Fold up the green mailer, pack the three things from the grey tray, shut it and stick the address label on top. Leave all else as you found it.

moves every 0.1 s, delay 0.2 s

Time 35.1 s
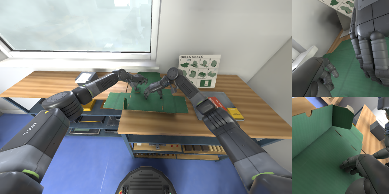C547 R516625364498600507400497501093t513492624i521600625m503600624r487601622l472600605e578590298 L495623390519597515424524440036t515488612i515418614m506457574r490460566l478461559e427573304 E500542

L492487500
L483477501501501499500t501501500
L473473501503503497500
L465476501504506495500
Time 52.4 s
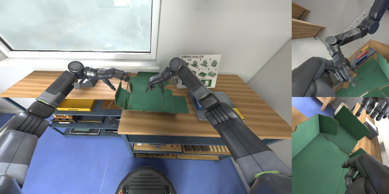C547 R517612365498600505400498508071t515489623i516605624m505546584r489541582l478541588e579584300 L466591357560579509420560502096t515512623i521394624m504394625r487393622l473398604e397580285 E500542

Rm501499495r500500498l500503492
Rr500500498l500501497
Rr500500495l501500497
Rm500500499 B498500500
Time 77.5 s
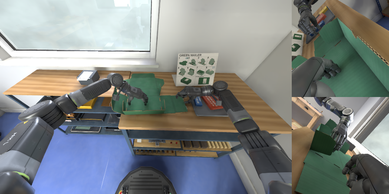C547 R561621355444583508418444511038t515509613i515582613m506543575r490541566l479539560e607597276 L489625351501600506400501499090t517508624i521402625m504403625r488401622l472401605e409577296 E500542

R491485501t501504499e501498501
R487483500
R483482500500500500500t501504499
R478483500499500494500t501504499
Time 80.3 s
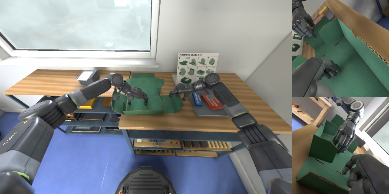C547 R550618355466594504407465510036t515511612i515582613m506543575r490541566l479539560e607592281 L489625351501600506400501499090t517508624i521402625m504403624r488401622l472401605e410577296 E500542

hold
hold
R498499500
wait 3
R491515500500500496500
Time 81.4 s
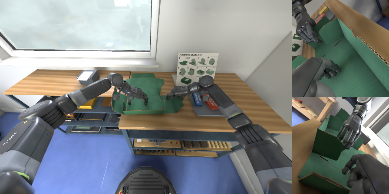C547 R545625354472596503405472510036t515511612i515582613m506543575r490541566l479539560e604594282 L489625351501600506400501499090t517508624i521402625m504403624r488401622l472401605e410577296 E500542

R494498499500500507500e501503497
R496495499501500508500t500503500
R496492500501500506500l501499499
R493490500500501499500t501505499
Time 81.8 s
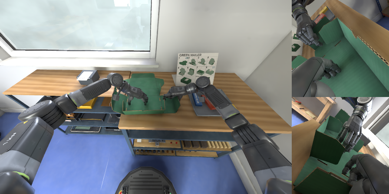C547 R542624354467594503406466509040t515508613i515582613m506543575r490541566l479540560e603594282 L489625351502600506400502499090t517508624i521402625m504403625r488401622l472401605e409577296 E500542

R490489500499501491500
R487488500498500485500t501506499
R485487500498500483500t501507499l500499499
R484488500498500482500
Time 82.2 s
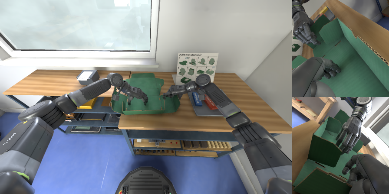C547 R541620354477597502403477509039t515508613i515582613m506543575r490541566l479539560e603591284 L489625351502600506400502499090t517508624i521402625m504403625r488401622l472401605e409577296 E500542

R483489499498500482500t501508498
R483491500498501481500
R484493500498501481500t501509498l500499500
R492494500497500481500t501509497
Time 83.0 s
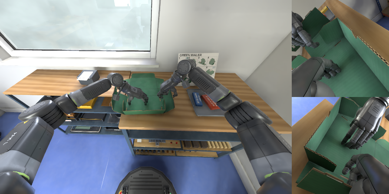C547 R538612354526596498404527510032t515515611i515582613m506543575r490541566l479539559e594576297 L489625350501600506400501499090t517507624i521402625m504403624r488401622l472401605e410577296 E500542

R516460501501501514500t501500501l500501500e520489492
R513474504499508512500t500498501
R501489507495514507500t500495501
R493497509493517503500t499495501
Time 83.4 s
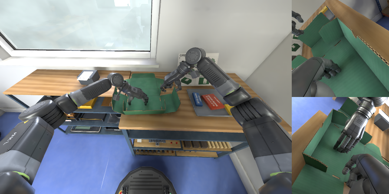C547 R541598355514599497402514514031t516516611i515582613m506543575r490541566l479539559e599572296 L489625351501600506400501499090t517507624i521402625m504403624r488401622l472401605e410577297 E500542

R492498509494516502500
R495499505496511501500
hold
hold
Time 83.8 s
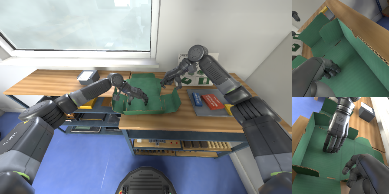C547 R539597357508599487406512533036t515512612i515582613m506543575r490541567l479539559e597572297 L489625351501600506400501499090t517508624i521402625m504403624r488401622l472401605e410577296 E500542

hold
hold
hold
R500500500
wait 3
R497499504497507501500
R495498507495514502500
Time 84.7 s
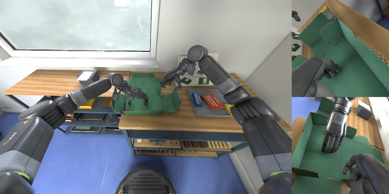C547 R539597357508599486407512533036t515511612i515582613m506543575r490541567l479539559e597572297 L489625351501600506400501499090t517508624i521402625m504403624r488401622l472401605e410577296 E500542

R493497509493518503500
R493498508493518503500
R493498508494518503500
R494498508494518503500
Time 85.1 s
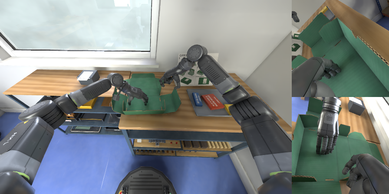C547 R536596359502597478414513550036t515511612i515582613m506543575r490541567l479539559e595572298 L489625351501600506400501499090t517508624i521402625m504403624r488401622l472401605e410577296 E500542

R494498508493518503500
R493498508493518502500
R493498508493517502500
R494499508494517503500
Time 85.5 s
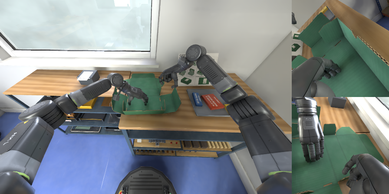C547 R534596362491595469429515569036t515511612i515582613m506543575r490541567l479539559e593572299 L489625351501600506400501499090t517508624i521402625m504403624r488401622l472401605e410577296 E500542

R494499508494518503500
R493498507493518503500
R493498507493517502500
R494498507493517502500
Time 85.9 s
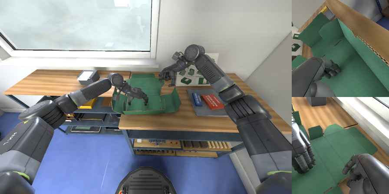C547 R531595365479591464448520583036t515511612i515582613m506543575r490541567l479539559e592572300 L489625351501600506400501499090t517508624i521402625m504403624r488401622l472401605e410577296 E500542

R494499507494518502500e499497501
R494499507494518503500
R494498507493518503500
R494498507493518503500
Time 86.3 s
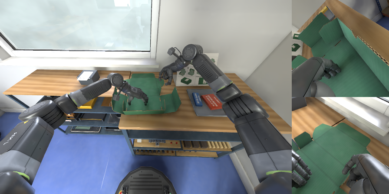C547 R528594368467587463469527591036t515511612i515582613m506543575r490541567l479539559e591571301 L489625351501600506400501499090t517508624i521402625m504403624r488401622l472401605e410577296 E500542

R493498507493518502500
R493499506494517502500
R493499506494517503500
R494498506493518503500
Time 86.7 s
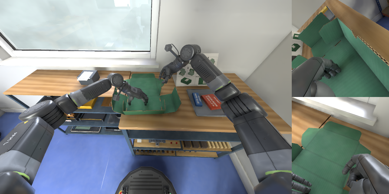C547 R525594371454581464491536593036t515511612i515582613m506543575r490541567l479539559e589571302 L489625351501600506400501499090t517508624i521402625m504403624r488401622l472401605e410577296 E500542

R494498507493518503500
R494498506494516502500
R496499504496510501500
hold
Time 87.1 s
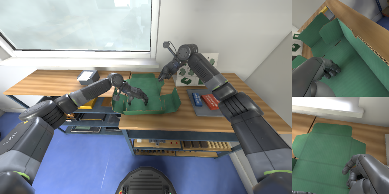C547 R522593373442576470513545589036t515511612i515582613m506543575r490541567l479539559e586571303 L489625351501600506400501499090t517508624i521402625m504403624r488401622l472401605e410577296 E500542

R500500500500501500500
hold
R500500500
Rt500499501i500502501
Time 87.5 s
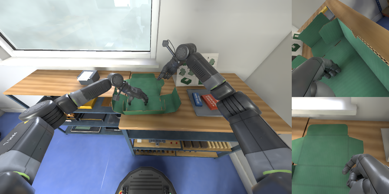C547 R521593374440575472518547587036t515511612i515582613m506543575r490541567l479539559e586571303 L489625351501600506400501499090t517508624i521402625m504403624r488401622l472401605e410577296 E500542

Rt501489506i500514502m499504512r500499505l500499501
Rt501473506i502527500m498527534r498509528l501498514
Rt500460497i505538495m498565538r496543547l497519540
Rt499464489i506534491m499579520r494580535l492562540
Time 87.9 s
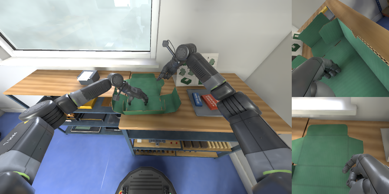C547 R521593374440575472518547587057t516500618i515596616m505548589r490540575l479538563e586571303 L489625351501600506400501499090t517508624i521402625m504403624r488401622l472401605e410577296 E500542

Rm500558502r496574513l488584511
Rt500492493m500526494r502545494l493565488
Rt500497497m500510495r503520491l499528483
Rm500506497r503511494l501508492
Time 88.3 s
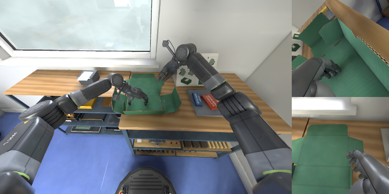C547 R521593374440575472518547587096t515465608i521629607m504625611r485620610l468616594e586571303 L489625351501600506400501499090t517508624i521402625m504403624r488401622l472401605e410577296 E500542

R499508500m500504498r501507496l500505494
R499524501
R500536501
R500540500l500501499e502517494
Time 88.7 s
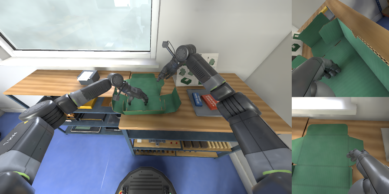C547 R521597374440575472518546587096t515463607i521630607m504630608r488630604l469624584e586573302 L489625351501600506400501499090t517508624i521402625m504403624r488401622l472401605e410577297 E500542

R500536500e502514495
R500530500
R500520498500500500500
R500508494
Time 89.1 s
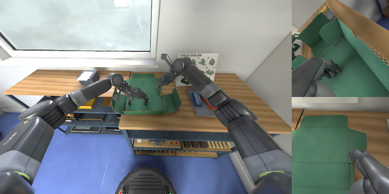C547 R521612374440575472518547587096t515463607i521630607m504630608r488631604l469625583e586580300 L489625351501600506400501499090t517508624i521402625m504403624r488401622l472401605e410577296 E500542

R500501491
R500498489
R499497489501500500500
R499495491503500499500m500498501
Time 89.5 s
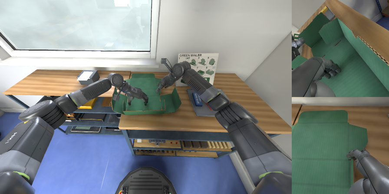C547 R521614371440575472518546587096t515463607i521630606m504632607r488631604l469625583e589582298 L489625351501600506400501499090t517508624i521402625m504403624r488401622l472401605e410577296 E500542

R499493490505500499500i499498502
R499490488506500499500i498497503m500497502
R499489484508500499500i498496503
R499489480509500498500i497494503
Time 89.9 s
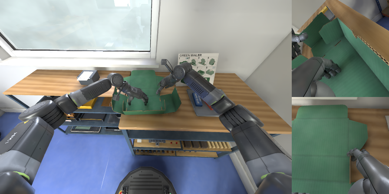C547 R521611367441578478519540590096t515463607i523633605m503631608r488631604l469625583e593583295 L489625350501600506400501499090t517508624i521402625m504403624r488401622l472401605e410577296 E500542

R499492476509500498500i497493504
R499494474510500498500m502497501
R499497478508499498500i496495503
R499498487m504496502
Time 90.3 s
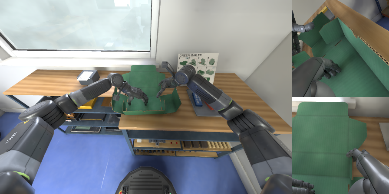C547 R522608359443582489520527594096t515463607i523630607m501632607r488631604l469625583e600585290 L489625350501600506400501500090t517508624i521402625m504403624r488401622l472401605e410577296 E500542

Rm504496502
Ri495498502m505495502
hold
R498501497500500500500i495499501m505495502
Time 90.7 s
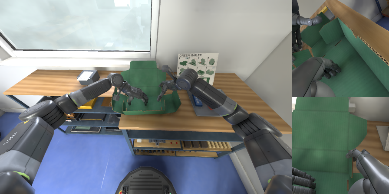C547 R522607356444583491520523595096t515463607i523628608m502632607r488631604l469625583e602585288 L489625350501600506400501500090t517508624i521402625m504403624r488401622l472401605e410577296 E500542

R498502489503501500500i494498501m506495503
R499503480506501499500m506494503
R499505475508500499500i494498500e515505485
R499507475507500499500i494499500
R498509477507500499500m506492503
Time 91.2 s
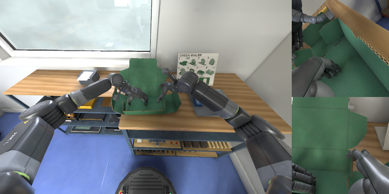C547 R522608352445584498521517596096t515463607i522628608m503632607r488631604l469625583e606587284 L489625350501600506400501500090t517508624i521402625m504403624r488401622l472401605e410577296 E500542

R498510480506500499500i495501499m505492504
R499510484505500499500i495502498m505491504
R498509487504499499500
R498509491505499499500i495503497m505490505
